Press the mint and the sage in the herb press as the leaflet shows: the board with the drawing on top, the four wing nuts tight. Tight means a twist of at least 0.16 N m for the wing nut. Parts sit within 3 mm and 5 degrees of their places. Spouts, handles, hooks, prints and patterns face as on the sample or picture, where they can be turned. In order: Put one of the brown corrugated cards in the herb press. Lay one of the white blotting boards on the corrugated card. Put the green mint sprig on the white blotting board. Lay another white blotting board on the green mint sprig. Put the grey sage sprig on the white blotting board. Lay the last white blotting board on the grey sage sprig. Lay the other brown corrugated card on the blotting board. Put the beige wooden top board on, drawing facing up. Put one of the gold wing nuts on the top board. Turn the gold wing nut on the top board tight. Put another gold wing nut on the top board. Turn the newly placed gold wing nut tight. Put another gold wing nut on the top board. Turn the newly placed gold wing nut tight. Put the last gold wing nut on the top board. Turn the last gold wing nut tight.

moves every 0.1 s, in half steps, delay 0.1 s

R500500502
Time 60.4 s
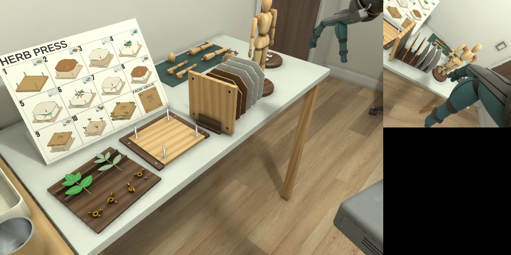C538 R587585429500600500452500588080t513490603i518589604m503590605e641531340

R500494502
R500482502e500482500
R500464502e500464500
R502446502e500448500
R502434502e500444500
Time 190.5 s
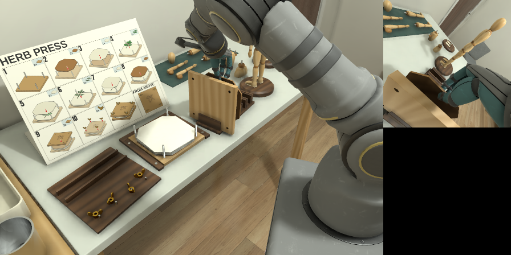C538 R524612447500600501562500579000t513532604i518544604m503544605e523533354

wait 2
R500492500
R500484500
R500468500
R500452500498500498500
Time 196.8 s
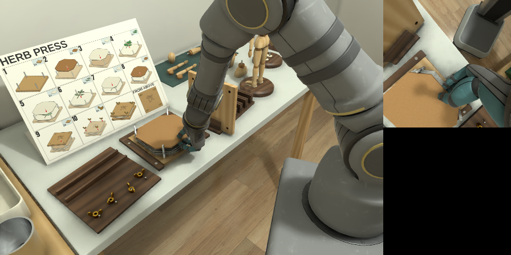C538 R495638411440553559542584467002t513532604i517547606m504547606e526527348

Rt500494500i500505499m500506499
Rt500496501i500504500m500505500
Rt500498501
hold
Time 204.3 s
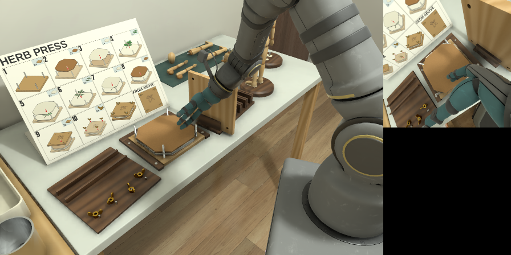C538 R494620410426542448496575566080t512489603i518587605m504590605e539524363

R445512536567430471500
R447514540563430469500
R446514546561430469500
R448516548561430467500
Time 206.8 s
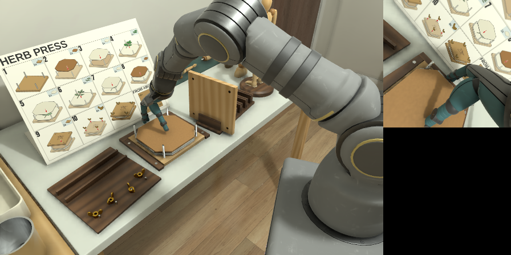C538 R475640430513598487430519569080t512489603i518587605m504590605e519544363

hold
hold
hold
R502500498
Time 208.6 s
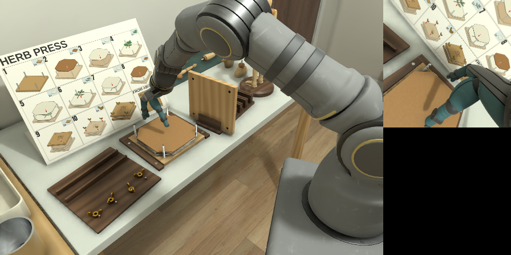C538 R476634430513598487430519569080t512489603i518587605m504590605e520542362

hold
hold
hold
hold
R502498498496506502500t500505501i500495500m500494500
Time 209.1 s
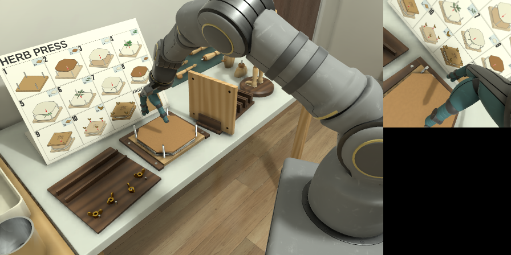C538 R476632430513598487430519569080t512489603i518587605m504590605e520540360

R504496494490514503500t500511501i500489500m500488500
R507490487477530508500t500514501m500488500
R512486481467546513500t500513500i500494499m500488500
R516482473456562516500t500512500i500493499m500488500
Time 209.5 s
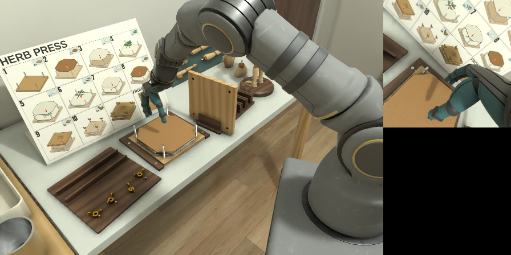C538 R476631428509597478437522574063t513501605i517576606m504578605e520540360

R521480470448572518500t500513500i500489500m500488500
R523482466442578519500t500513500i500489500m500488500e510486499
R525482464442580519500t500511500i500488500m500488500
R525484464440580519500t500510500i500488500m500488500
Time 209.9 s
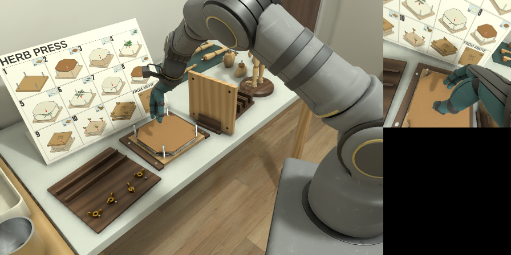C538 R479627423485587453466540585035t512516605i517565605m504563605e522538360

R525488462440580519500t500509500i500489500m500495500
R527490464440580519500t500503500i500494500m500495500
R527492462440580517500t500503500i500497500
R527492460439580515500t501502499i500497499
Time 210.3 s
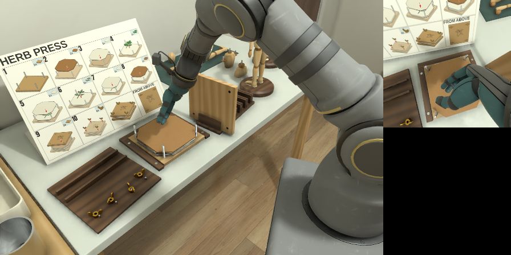C538 R482625416452565442497566575017t512524605i517553606m504554605e525534361

R528492458439578515500t501508498i500494498m500497499
R528494458437578513500t500501500i500499500m500499500
R528494458437578513500t500505499i500497499m500498499e518480496
R525498460435578511500t500498501i500503501m500501500
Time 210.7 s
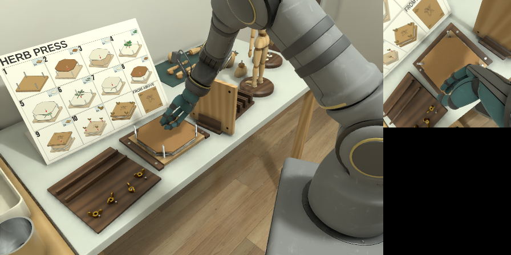C538 R485623410423541452518588544010t513528604i517550605m504552605e529530361

R525498460435578511500t500498501
R525500460435576509500
R523502460433574508500
R521508462431572508500
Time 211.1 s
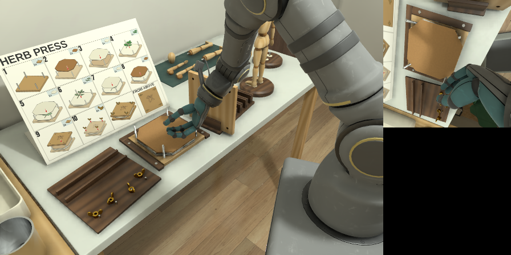C538 R489622404405522479523597500013t513527605i517552605m504552605e532527360

R519512465429570508500
R517516469427570506500
R516520473425568506500
R516526481421564507500
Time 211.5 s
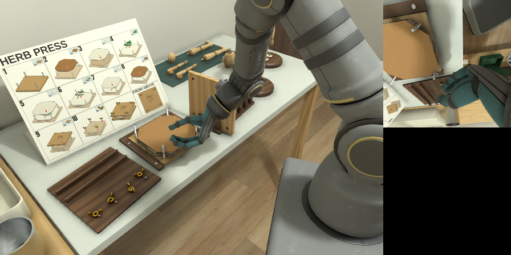C538 R492624399402516511509589455013t513526605i517552605m504552605e534525361

R519532490419560507500
R520538500417556509500e488542549
R523542508415554511500
R527546518413550511500
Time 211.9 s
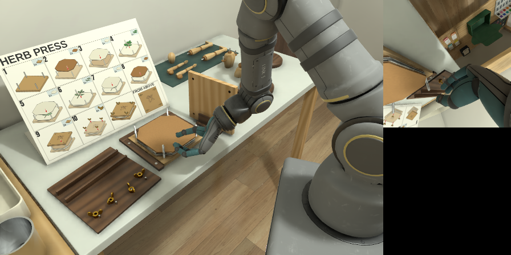C538 R495629398409523535484560421013t513526605i517552605m504552605e534529366

R528550526413546513500
R528548530421538511500
R523544532431532512500
R516536525447524510500
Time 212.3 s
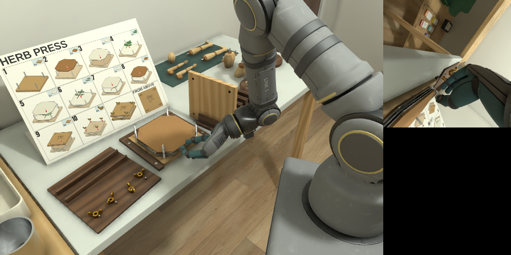C538 R500638403418536543460517410013t513526605i517552605m504552605e534540378

R508528521463516507500
R503518512
R500508506492504501500
hold
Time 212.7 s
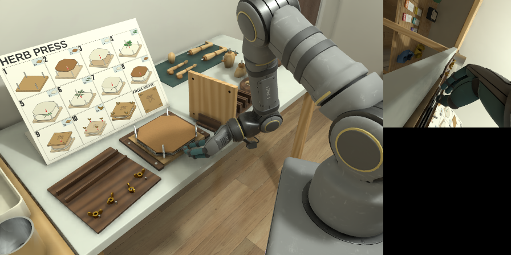C538 R501642406420542543452497412013t513526605i517552605m504552605e537547385

hold
hold
R496496500
R490494497
R484492497
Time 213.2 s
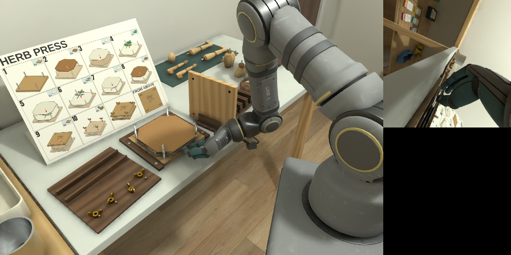C538 R501642406420542543451496413013t513526605i517552605m504552605e537548385

R482494497
R484496501e489496491
R488496503
R492498505
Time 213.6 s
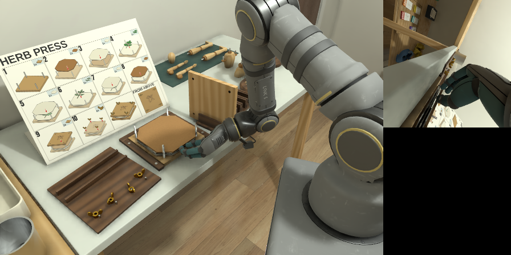C538 R499641406420542543451496413013t513526605i517552605m504552605e536547384

hold
R498500504
hold
R502502498
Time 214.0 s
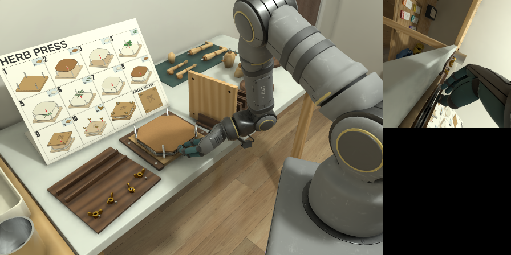C538 R498641406420542543451496413013t513526605i517552605m504552605e535547383

R504504494
R506510495
R504516496
R500516500
